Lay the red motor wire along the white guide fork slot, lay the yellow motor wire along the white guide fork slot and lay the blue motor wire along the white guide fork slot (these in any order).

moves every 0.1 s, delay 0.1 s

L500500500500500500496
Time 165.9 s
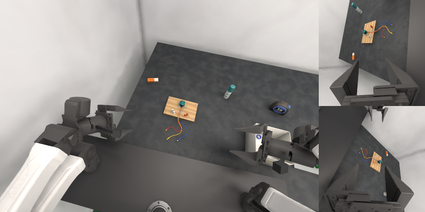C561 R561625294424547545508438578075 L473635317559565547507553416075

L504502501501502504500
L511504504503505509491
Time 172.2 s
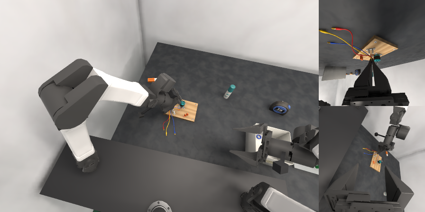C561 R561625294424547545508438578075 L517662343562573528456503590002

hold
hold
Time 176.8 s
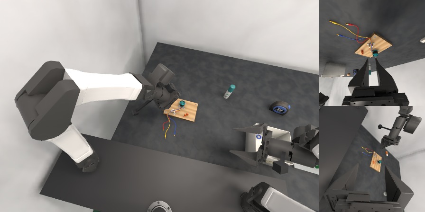C561 R561625294424547545508438578075 L515655342551582526449504586020

L523532509493500513500
L515525505494500510500
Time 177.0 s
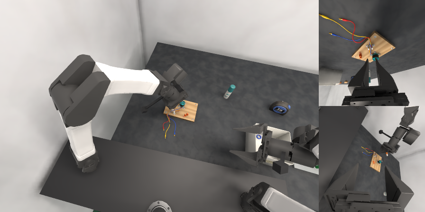C561 R561625294424547545508438578075 L521660345544587523449504586020

L506516502
hold
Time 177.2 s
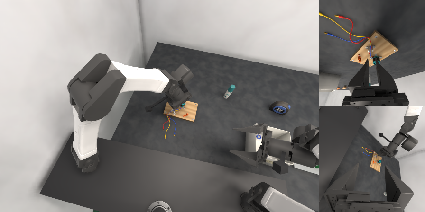C561 R561625294424547545508438578075 L522663345541589520448504586020

L501504499
hold
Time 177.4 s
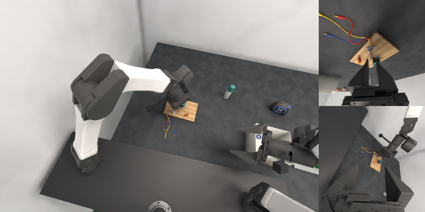C561 R561625294424547545508438578075 L522664345540589520449504586020

hold
L503508500499500503500
L504513500498501505500
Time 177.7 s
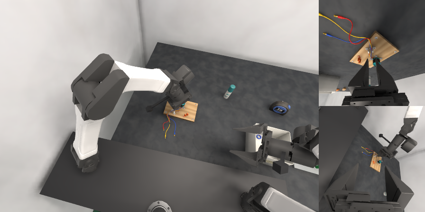C561 R561625294424547545508438578075 L522664345539590520449504586020

L504516500498501505500
L502515499499501504500
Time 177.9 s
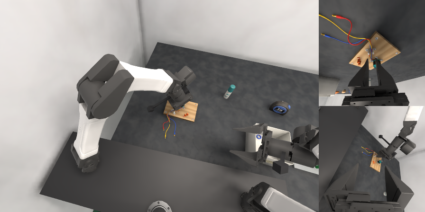C561 R561625294424547545508438578075 L523667346537591518449504586020

L501514499499501503500
L501512499
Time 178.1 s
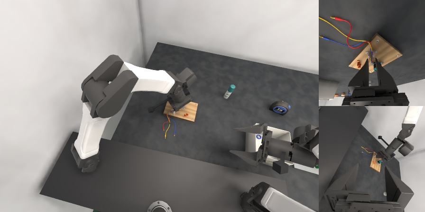C561 R561625294424547545508438578075 L523670345535592517449503586020

L501508500
hold
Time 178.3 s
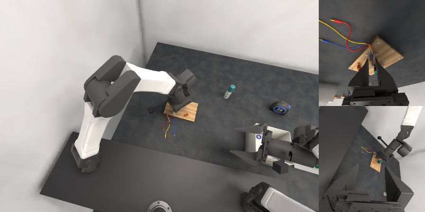C561 R561625294424547545508438578075 L523671345535592517449504586020

L501504500
L501504500501500501489
hold
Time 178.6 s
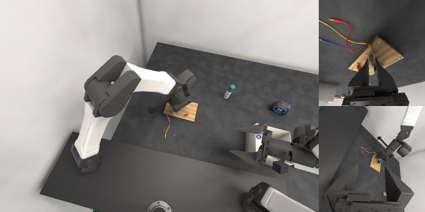C561 R561625294424547545508438578075 L523671345535592517449503586020

hold
hold
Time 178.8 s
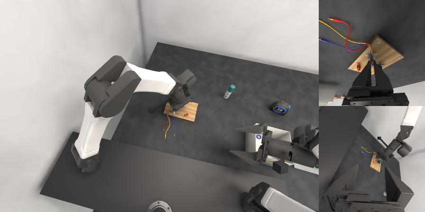C561 R561625294424547545508438578075 L523671345535592518449503586007

hold
hold
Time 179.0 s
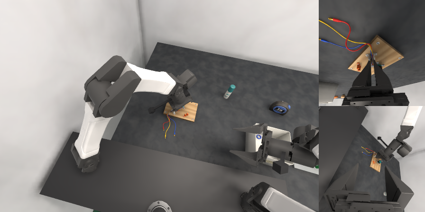C561 R561625294424547545508438578075 L523671345535592518449503586007

L501502501
L502500502499500500500
